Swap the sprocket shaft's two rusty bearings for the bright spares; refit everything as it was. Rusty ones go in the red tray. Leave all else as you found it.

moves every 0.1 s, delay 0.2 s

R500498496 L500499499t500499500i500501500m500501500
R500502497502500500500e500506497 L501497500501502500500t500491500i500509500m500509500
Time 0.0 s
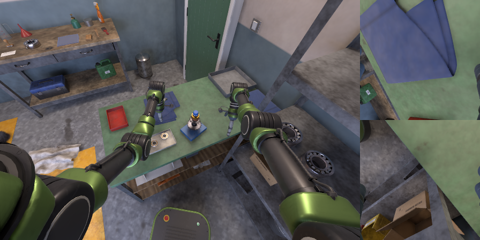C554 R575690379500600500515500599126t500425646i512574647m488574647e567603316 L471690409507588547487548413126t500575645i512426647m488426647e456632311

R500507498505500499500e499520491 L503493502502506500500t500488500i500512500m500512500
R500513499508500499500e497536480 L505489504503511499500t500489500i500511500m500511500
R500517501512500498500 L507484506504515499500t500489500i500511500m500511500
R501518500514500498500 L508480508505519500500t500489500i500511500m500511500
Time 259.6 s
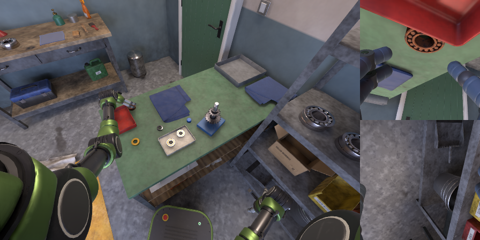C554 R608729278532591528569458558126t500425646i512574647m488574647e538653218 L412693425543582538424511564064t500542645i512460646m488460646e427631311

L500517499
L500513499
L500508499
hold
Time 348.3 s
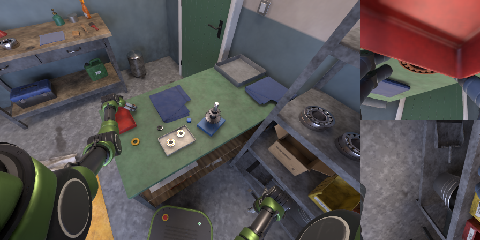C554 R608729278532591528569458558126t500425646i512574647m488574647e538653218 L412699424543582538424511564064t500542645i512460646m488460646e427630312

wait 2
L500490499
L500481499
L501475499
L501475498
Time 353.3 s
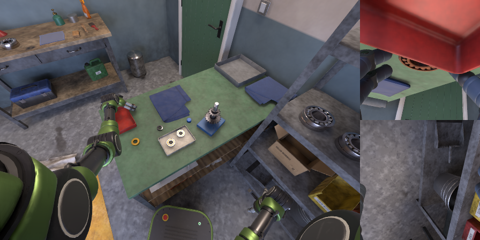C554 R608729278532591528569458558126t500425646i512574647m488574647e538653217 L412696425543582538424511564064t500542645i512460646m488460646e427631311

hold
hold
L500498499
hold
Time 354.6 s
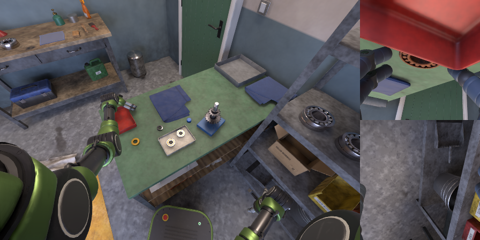C554 R608729278532591528569458558126t500425646i512574647m488574647e538653218 L412698425543582538424511564064t500542645i512460646m488460646e427630312

hold
hold
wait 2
L500490499
L500481499
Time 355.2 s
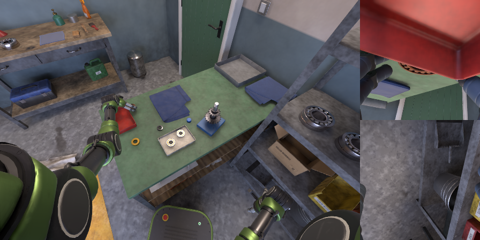C554 R608729278532591528569458558126t500425646i512574647m488574647e538653218 L412699424543582538424511564065t500542645i512460646m488460646e427630312

L500475499
L501475499
L501482499
hold
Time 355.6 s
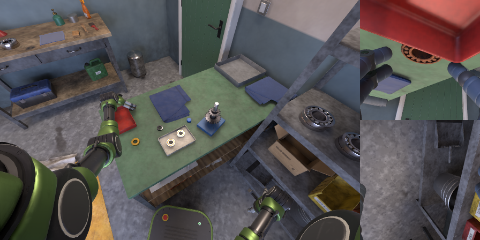C554 R608729278532591528569458558126t500425646i512574647m488574647e538653218 L412692424543582538424511564065t500542645i512460646m488460646e427631311

hold
L500498499
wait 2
L500505499
L500512499
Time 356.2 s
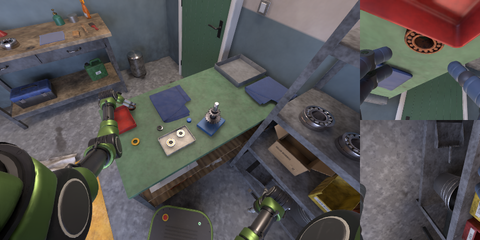C554 R608729278532591528569458558126t500425646i512574647m488574647e538653218 L412690424543582538424511564065t500542645i512460646m488460646e428632310

L501517499
L501518499
L501516499
L500513498
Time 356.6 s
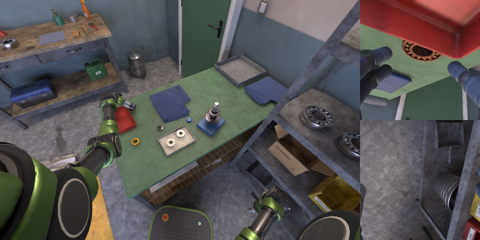C554 R608729278532591528569458558126t500425646i512574647m488574647e538653218 L412696425543582538424511564065t500542645i512460646m488460646e427631311

hold
L500503498
hold
hold
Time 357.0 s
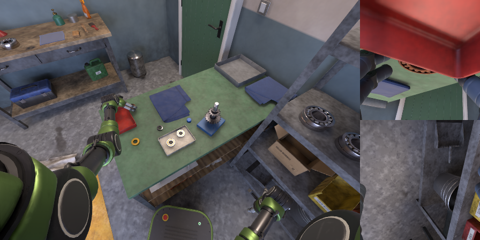C554 R608729278532591528569458558126t500425646i512574647m488574647e538653218 L412699424543582538424511564065t500542645i512460646m488460646e427630312

L501490499
L501481499
L501475499
L501475499
L500482499
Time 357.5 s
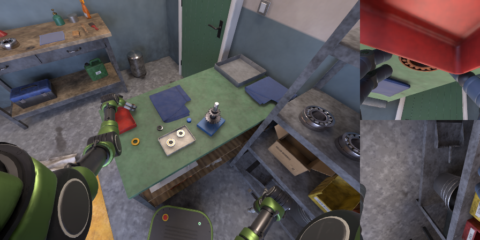C554 R608729278532591528569458558126t500425646i512574647m488574647e538653217 L412696424543582538424511564065t500542645i512460646m488460646e427631311

hold
L500496499
hold
hold
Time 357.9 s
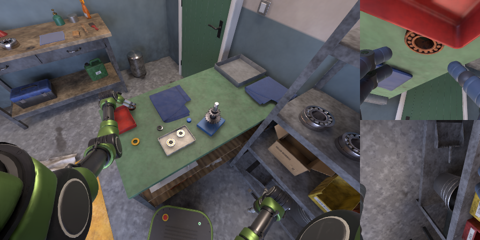C554 R608729278532591528569458558126t500425646i512574647m488574647e538653218 L412691424543582538424511564065t500542645i512460646m488460646e428632310

L501505499
L501512499
L501517499
L501518499
L500516499
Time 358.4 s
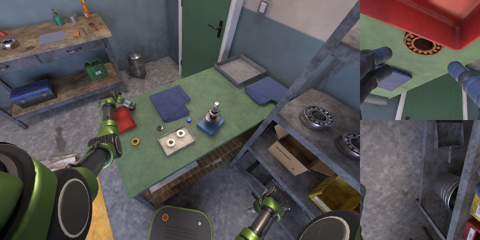C554 R608729278532591528569458558126t500425646i512574647m488574647e538653218 L412694425543582538424511564065t500542645i512460646m488460646e427631311

L500513499
hold
hold
hold
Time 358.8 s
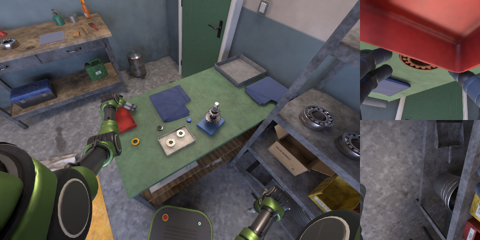C554 R608729278532591528569458558126t500425646i512574647m488574647e538653218 L412699425543582538424511564065t500542645i512460646m488460646e427630312

hold
L501490499
L501482498
L501476498
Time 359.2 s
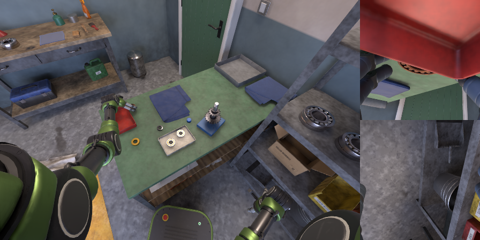C554 R608729278532591528569458558126t500425646i512574647m488574647e538653218 L412698425543582538424511564065t500542645i512460646m488460646e427630312

L501476498
L501482499
hold
hold
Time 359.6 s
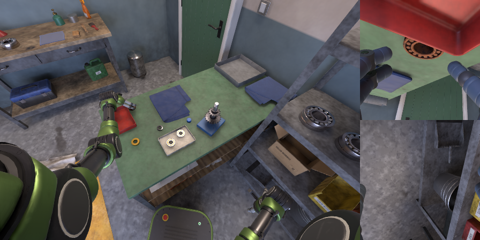C554 R608729278532591528569458558126t500425646i512574647m488574647e538653218 L412691424543582538424510564065t500542645i512460646m488460646e428632310

L500498499
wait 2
L500505499
L501512500499500500500
L501517500
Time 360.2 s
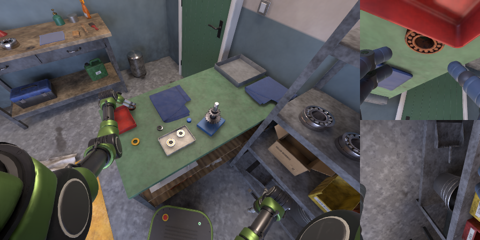C554 R608729278532591528569458558126t500425646i512574647m488574647e538653218 L412691424543582538424511564065t500542645i512460646m488460646e428632310

L501518500
L500516499
L500513498
hold
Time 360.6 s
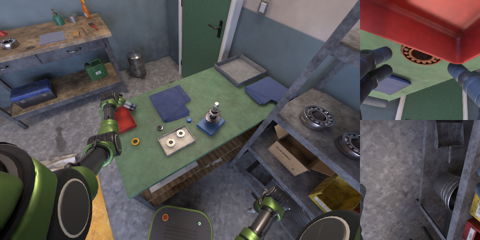C554 R608729278532591528569458558126t500425646i512574647m488574647e538653217 L412697425543582537424511564065t500542645i512460646m488460646e427630312

hold
hold
hold
L501491499
L501482499
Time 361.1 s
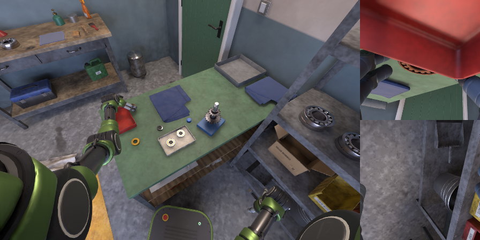C554 R608729278532591528569458558126t500425646i512574647m488574647e538653218 L412699425543582537424511564065t500542645i512460646m488460646e427629313

L501476499
L501476499
L501482499
hold
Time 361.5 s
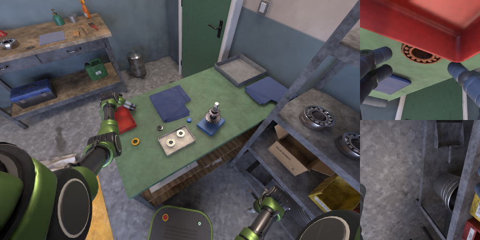C554 R608729278532591528569458558126t500425646i512574647m488574647e538653218 L412692425543582537424511564065t500542645i512460646m488460646e427631311

hold
hold
hold
L500505499501500500500
L500512499
